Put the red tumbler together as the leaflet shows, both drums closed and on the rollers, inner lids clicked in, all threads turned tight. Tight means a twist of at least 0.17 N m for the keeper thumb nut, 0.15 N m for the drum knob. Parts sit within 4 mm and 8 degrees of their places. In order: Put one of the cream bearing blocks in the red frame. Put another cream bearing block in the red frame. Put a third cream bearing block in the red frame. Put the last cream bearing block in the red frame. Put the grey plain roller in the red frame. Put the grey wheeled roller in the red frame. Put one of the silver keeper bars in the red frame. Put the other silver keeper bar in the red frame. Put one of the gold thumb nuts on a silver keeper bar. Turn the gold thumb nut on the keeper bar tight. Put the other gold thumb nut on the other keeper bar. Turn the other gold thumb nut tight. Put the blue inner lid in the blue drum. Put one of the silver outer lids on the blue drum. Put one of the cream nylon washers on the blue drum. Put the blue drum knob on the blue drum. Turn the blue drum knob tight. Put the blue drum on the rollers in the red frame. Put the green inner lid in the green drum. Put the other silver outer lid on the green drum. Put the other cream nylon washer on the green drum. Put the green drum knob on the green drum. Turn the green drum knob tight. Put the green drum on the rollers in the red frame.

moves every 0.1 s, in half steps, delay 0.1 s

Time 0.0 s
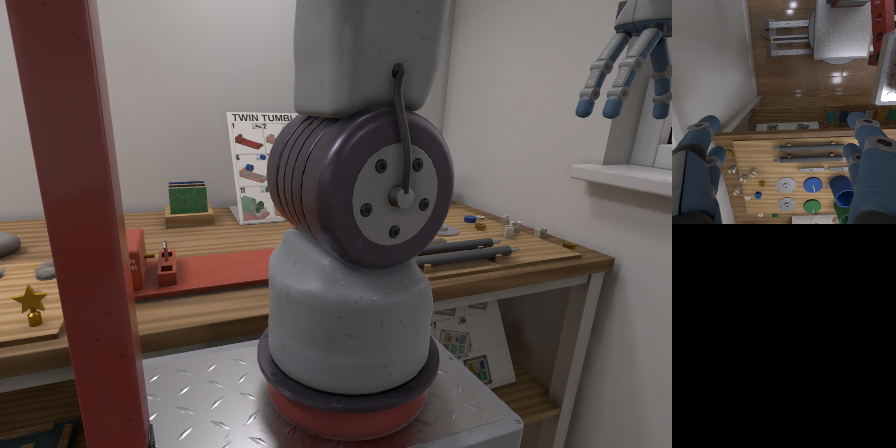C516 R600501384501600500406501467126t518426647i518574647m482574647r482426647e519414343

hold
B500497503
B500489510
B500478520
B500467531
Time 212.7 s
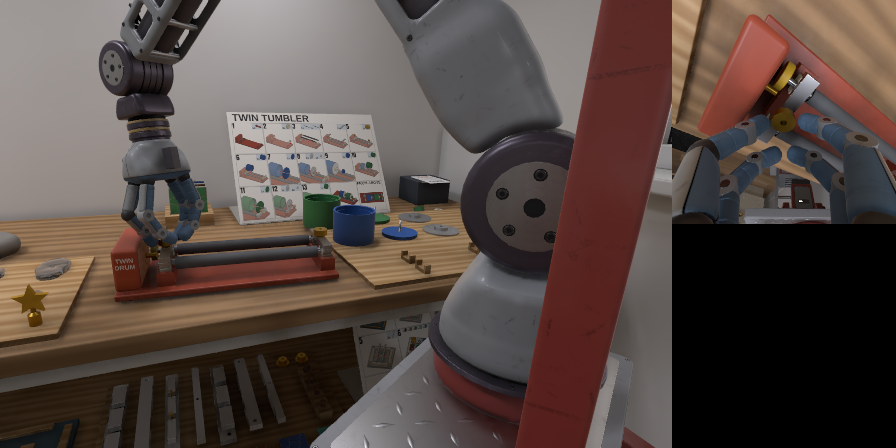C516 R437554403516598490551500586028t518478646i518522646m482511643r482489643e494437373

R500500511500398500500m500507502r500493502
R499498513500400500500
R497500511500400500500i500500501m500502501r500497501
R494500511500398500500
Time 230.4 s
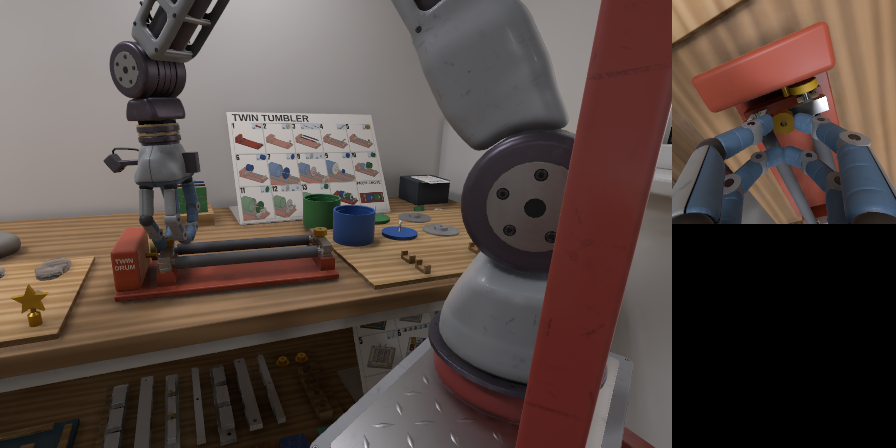C516 R438556404507600499515500599017t518484646i518517646m482505642r482494642e499433371

R491500486500608500500
R489500489500604500500t501515494i500477490m500491496r500509496
R490500493500588500500t501513495i500479491m500492497r500507497
R493500496500566500500t500512495i500481492m500494498r500505498
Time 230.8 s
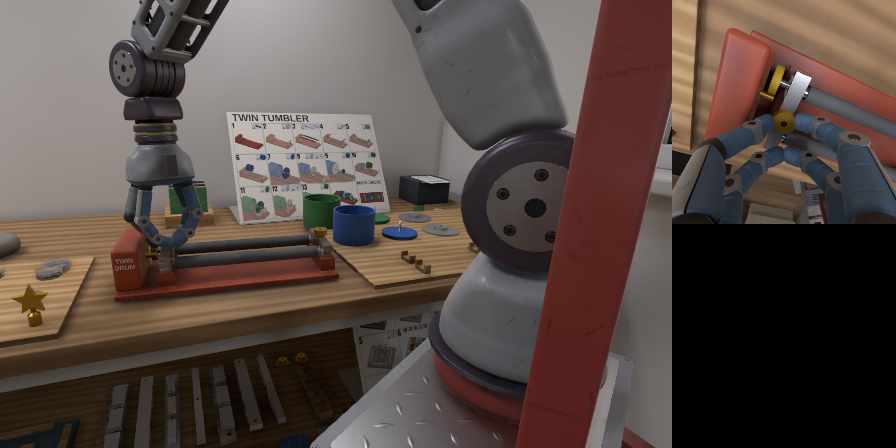C516 R436556401504600494581500558018t518484646i518517646m482505642r482494642e498433371

R496500499500536500500t500511496i500483493m500496498r500504498
R499500499500512500500t500510496i500484494m500497499r500503499
Rt500509496i500485494m500498499r500502499
Rt500509497i500486495m500499500r500501500
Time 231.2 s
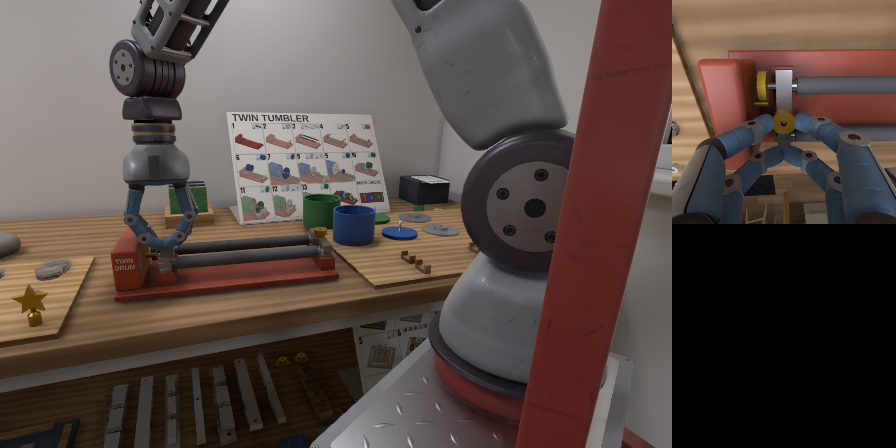C516 R435556401502600493595500530018t518483646i518517647m482505642r482493643e499433371

R500500500t500507498i500490497
Rt500502499i500496499m500499500r500501500
R500500500500496500500t500500499i500501500m500500499r500500499
R503500500500484500500t500499500
R504500501500468500500m500501500r500499500
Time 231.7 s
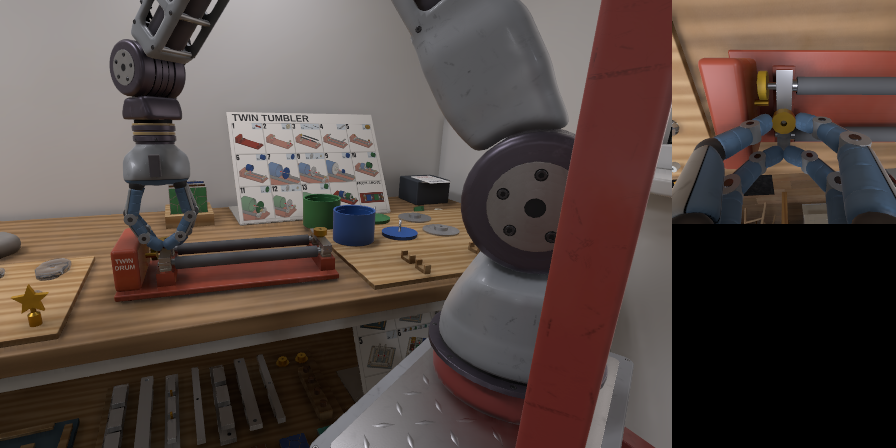C516 R435556401502600493594500533021t518482646i518519647m482506643r482492643e499433371

R507500504499448499500t500499500i500500499m500501500r500499500
R507500507497430497500t500497500i500503500m500503501r500497501
R507498510496414496500t500495500i500505500m500509502r500491502
R507498513494404494500i500504500m500512503r500490503
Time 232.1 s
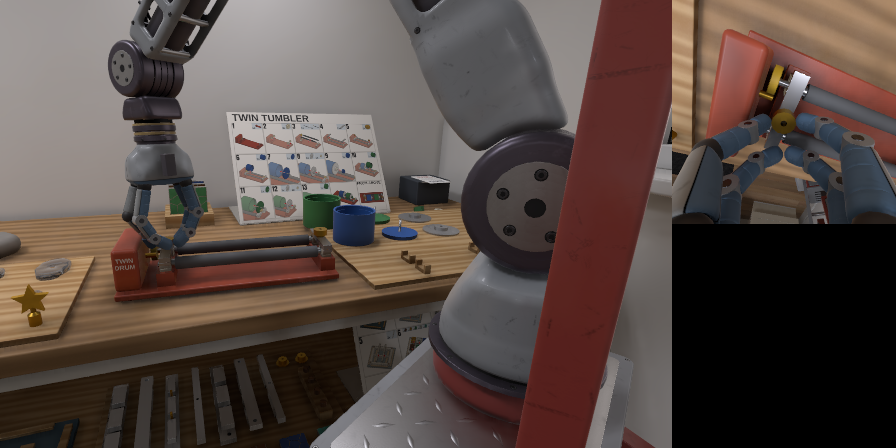C516 R437555402507600494572500570026t518479647i518521647m482508643r482490643e498434371

R507498513496398493500t500499500i500501500m500511503r500490502
R502498513497396492500m500508502
R499498513498396493500r500496501
R497500514500398492500
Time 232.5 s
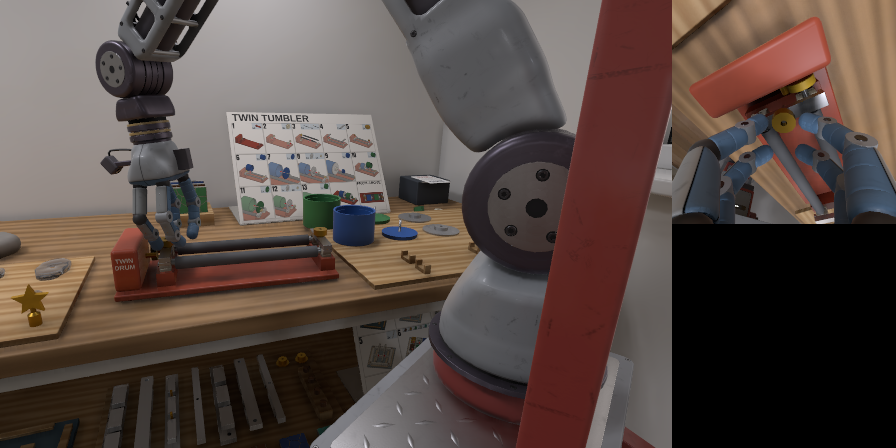C516 R438555405515599500503500600030t518477647i518523647m482520646r482479646e496435372

R496498513501398493500
R493500510501400496500m500501500
R494498509501416499500
R494500506500438500500
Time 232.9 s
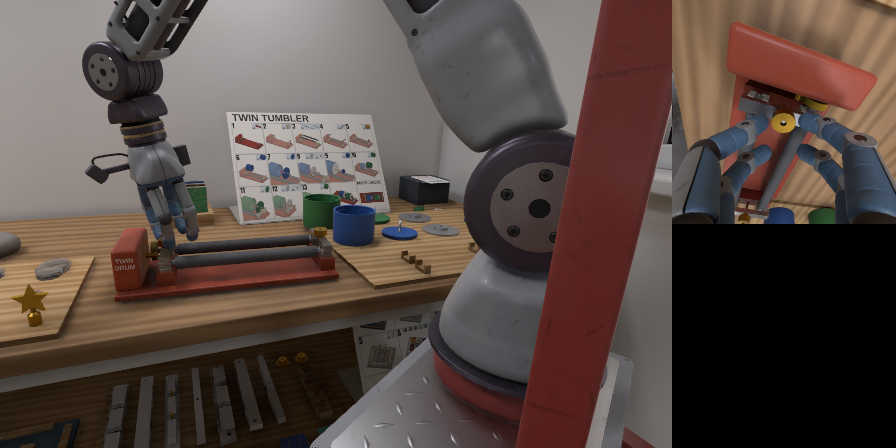C516 R437555408515598513434500575030t518477647i518523647m482522646r482478646e495435369

R497498503500466500500
hold
R500500500
hold
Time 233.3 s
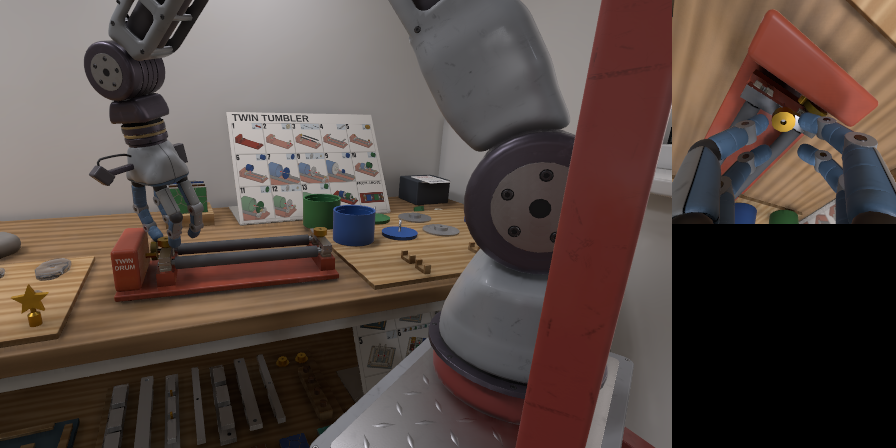C516 R436555408512598516420500560030t518477647i518523647m482522646r482478647e496434368

Rt500502500i500498500m500499500r500502500
Rt500505500i500495500m500496500r500505500
R499500499t500505500i500495500
R499500499500502500500t500505500i500495500m500496500r500505500
R500500500500504500500t500501500i500499500m500499500r500501500
R501500499500510500500t500507497i500490496m500492497r500509497
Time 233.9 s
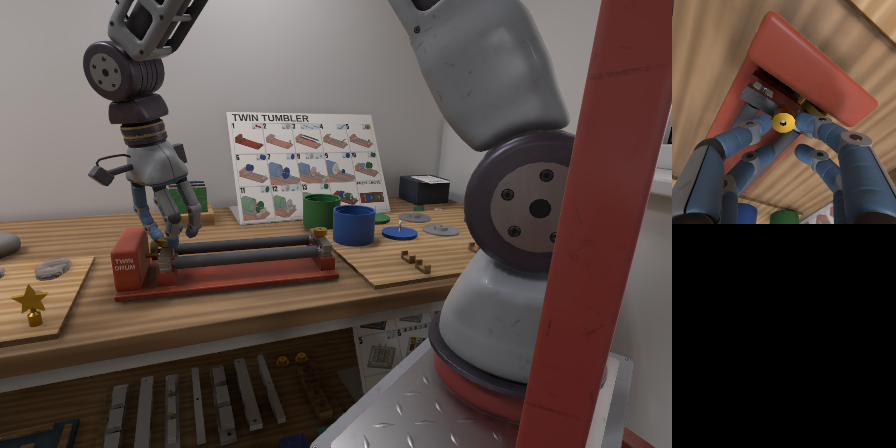C516 R436555408512598515420500560021t518481647i518518647m482519646r482483647e496434368

R501500499500520500500t500513494i500481492m500483493r500517492
R504500496500546500500t500517492i500475488m500478490r500522489
R504500493500572500500i500476489m500484493r500515492
R504500490500592500500t500517493i500475489m500488495r500512495
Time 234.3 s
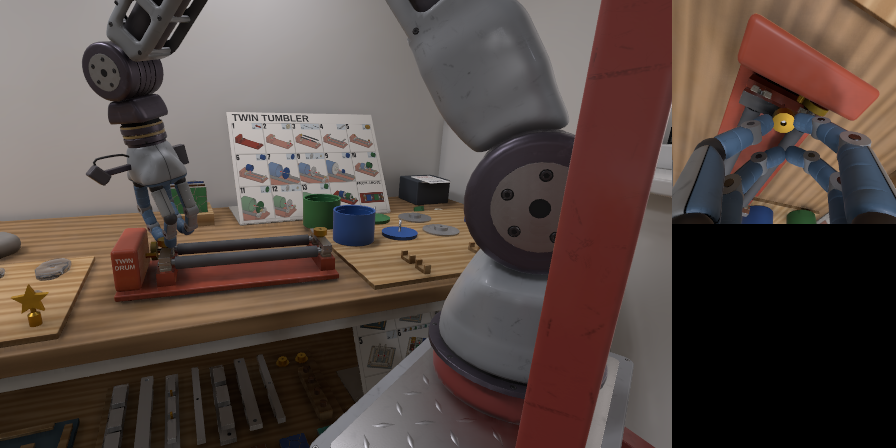C516 R437555408515598513433500574018t518483646i518517646m482507642r482495641e495435369

R504500487501604501500r500511495
R503500486501608501500
R500498486500608500500
R496500487500610500500
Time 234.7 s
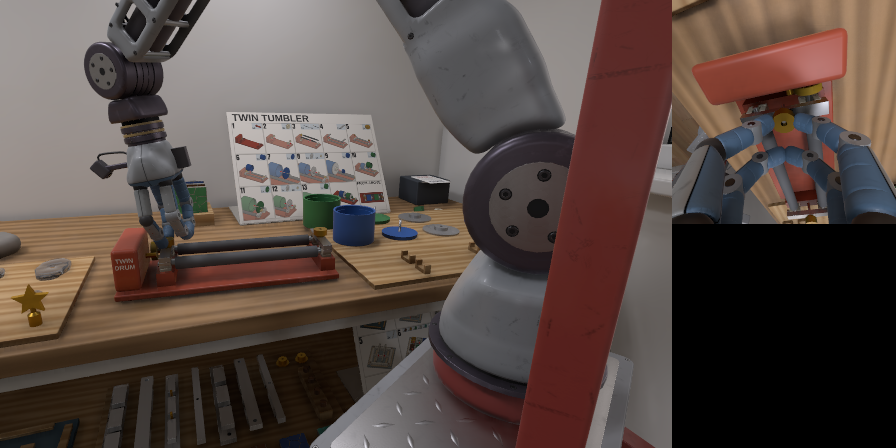C516 R438555405519598500501500600017t518484646i518517646m482506642r482495642e494436372

R494500489500610500500t501515494i500477490m500490495r500510495
R491500489500610500500t501514495m500491496r500509496
R490500490500606500500i500478491m500492497r500508497
R491500494500588500500t500513495i500479492
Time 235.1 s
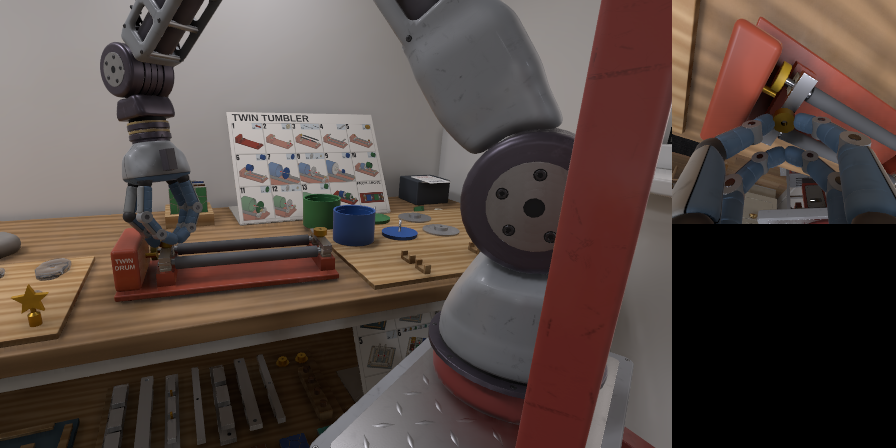C516 R436555402513598486574500567018t519484646i518517646m482506642r482495642e495437374

R493500496500566500500t500512495i500480492m500494497r500506497
R496500499500536500500t500511496i500483493m500496498r500504498
R499500499500512500500t500509497i500485495m500498499r500502499
R500500500t500508497i500486495m500499499r500501499
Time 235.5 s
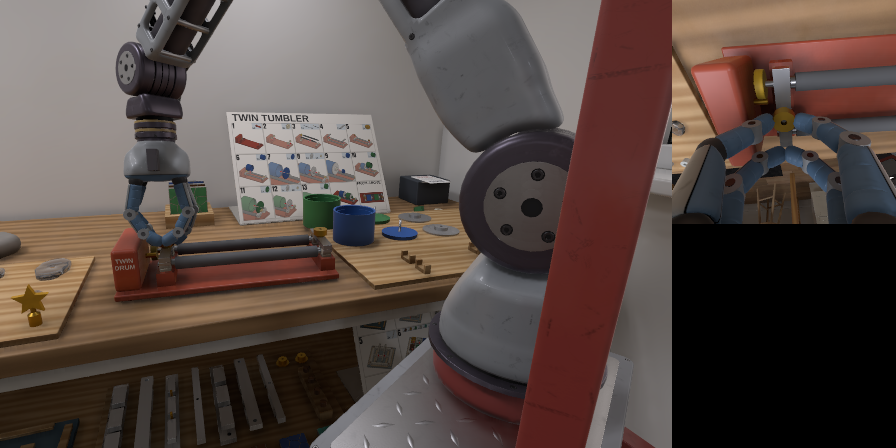C516 R435555401505598481597500523018t519484646i518517646m482507643r482495642e497436375

Rm500499500r500501500
Rt500506498i500490497m500499500r500501500
Rt500502499i500497499m500499500
R500500500500496500500t500499500i500501500m500500499r500500499
R503500500500484500500
R504500501500468500500t500499500m500501500r500499500
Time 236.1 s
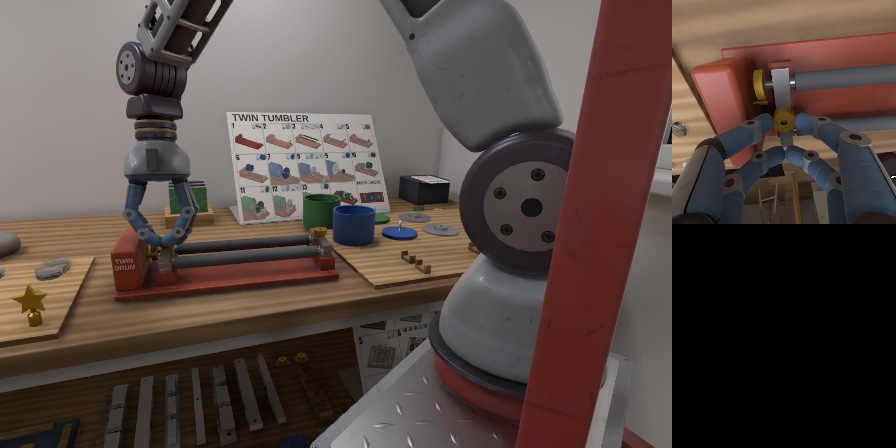C516 R435555401505598481597500524021t519482647i518519647m482508643r482494643e497436375

R506502503501448501500t500499500i500501500m500501500r500498500
R507502504501428501500t500497500i500503500m500503501r500497501
R510500504503412503500t500496500i500505500m500508502r500491502
R510500507504402504500m500510503r500489503
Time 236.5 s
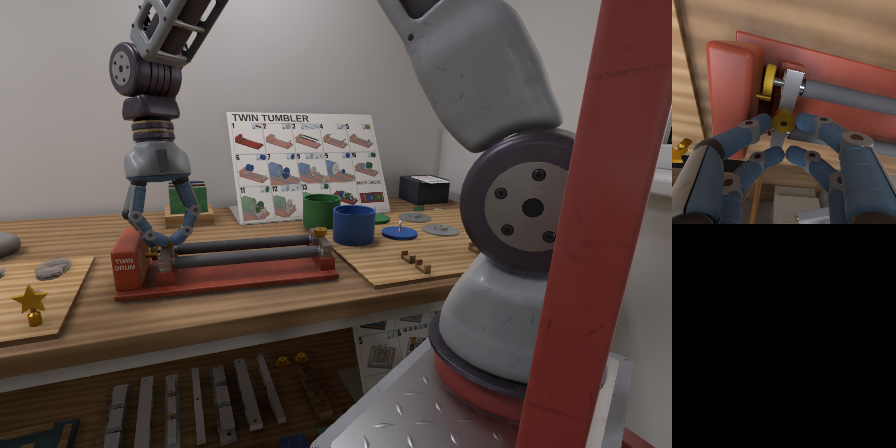C516 R436555402510598485582500558024t519480647i518520647m482509643r482492643e495436374

R509500511503396506500t500499500i500501500m500510503r500489503
R506504514502396507500r500492502
R503502514500396508500m500504501
R500502514500396508500
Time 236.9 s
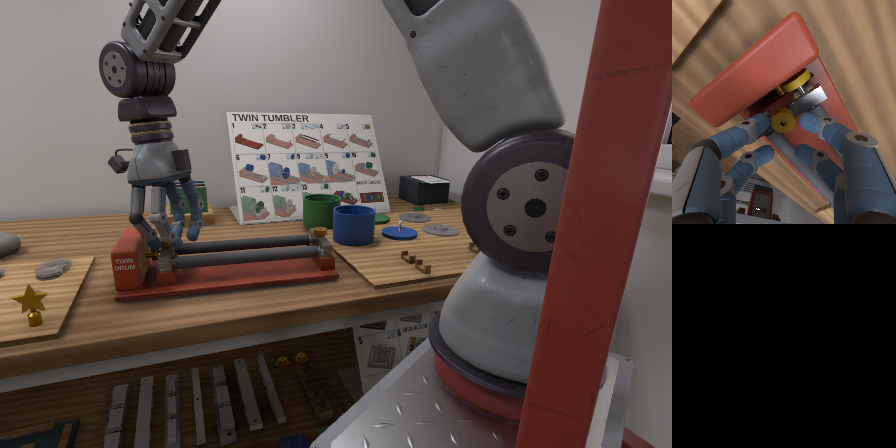C516 R438555404513599497520500598030t519478647i518523647m482520646r482480646e496435372

R497502514499396507500
R496502513497396506500m500501500
R493500513497394503500
R489500511499398501500
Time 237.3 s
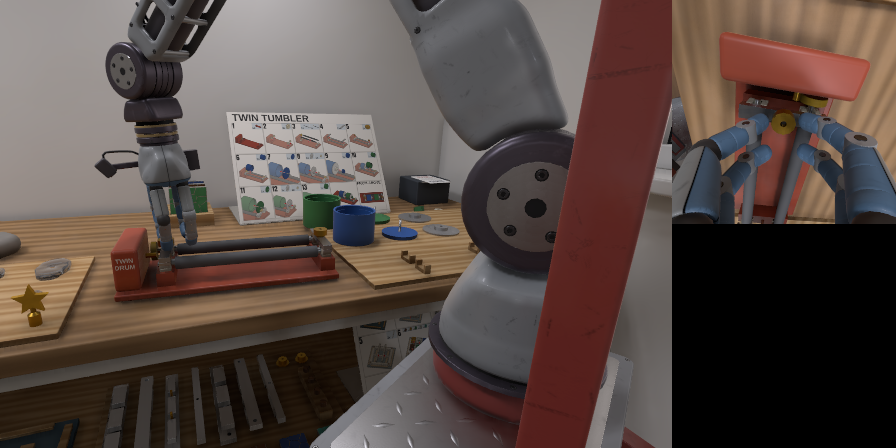C516 R437556407507600504445500583030t519478647i518523647m482522647r482478646e498434371

R490500507499416501500
R492500503499436501500
R494500500500464500500r500499500
hold
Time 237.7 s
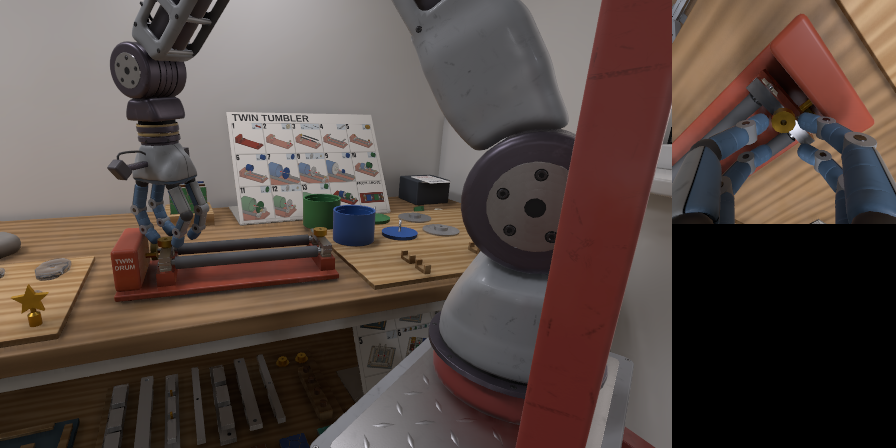C516 R435555409502600506406500534029t519478647i518522647m482522647r482478646e499433371

hold
R500504500t500502500i500499500m500498500r500501500
Rt500505500i500495500m500495500r500504500
R501504499500504500500t500505500
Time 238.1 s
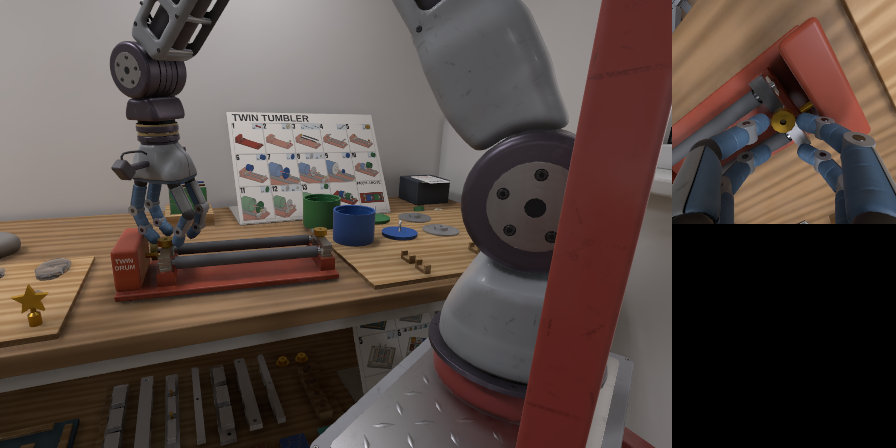C516 R435555410502600507404500529026t519479647i518520646m482521647r482478646e499433371

R503504500500506500500t500505500m500495500r500504500
R503502500500510497500t500500499i500501500m500496500r500504500
R503502500500520497500r500504501
R506502497500540500500t500511496i500484494m500486494r500513495
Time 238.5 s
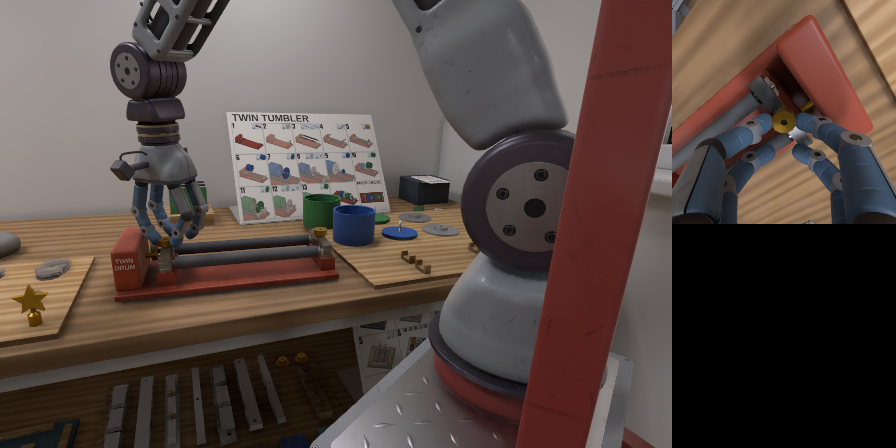C516 R435556409503600507406500534022t519481647i518519647m482516647r482483646e499433371

R508500494500560500500t500522491i500471486m500474486r500525487
R510500493500576500500t500525489i500465482m500471483r500529483
R508500491500586500500m500479488r500521488
R508498489500590500500t500524489
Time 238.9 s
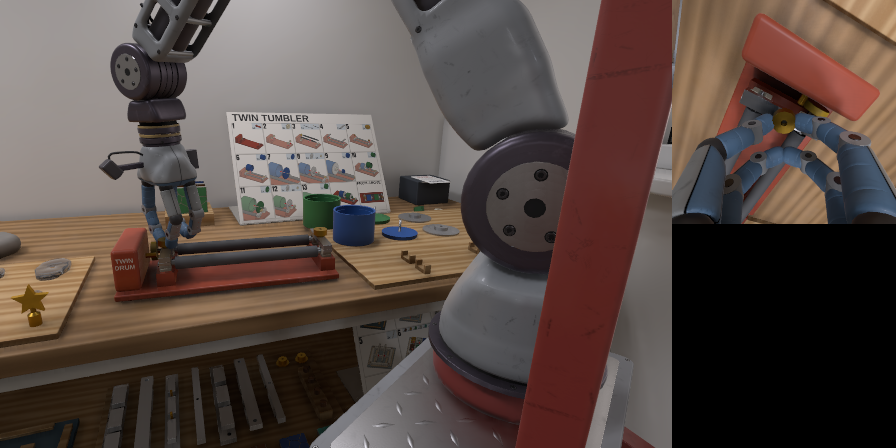C516 R437556408505600505433500574017t519484646i518517646m482504641r482494642e499433371

R506498489501588499500m500481490r500519490
R503500489501574499500t500523489i500467483
R501500493500556500500t500522489i500468483m500483490r500518490
R501500496500532500500t500521490i500470485m500484491r500517491
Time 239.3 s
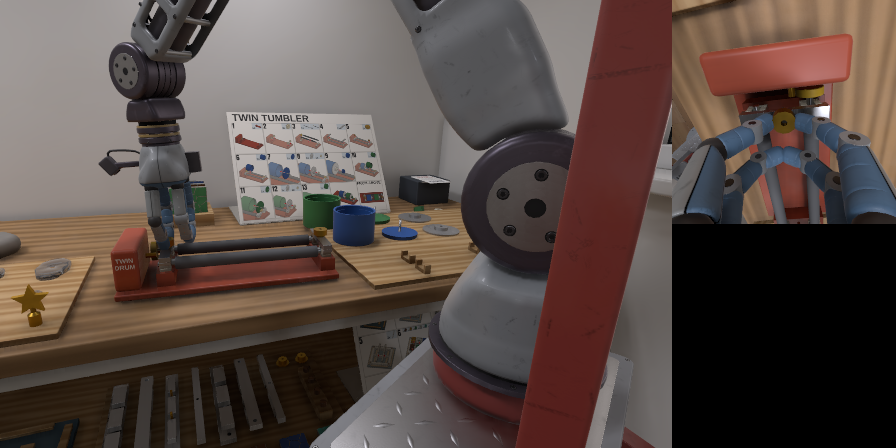C516 R438556406507600501485500599017t519484646i518517646m482504642r482494642e498433371

Rt500520491i500471486m500485492r500516492
Ri500472487m500486493r500515493
Rt500519492i500473487m500487493r500514493
R500500500500504500500t500518492i500474488m500488493r500513493
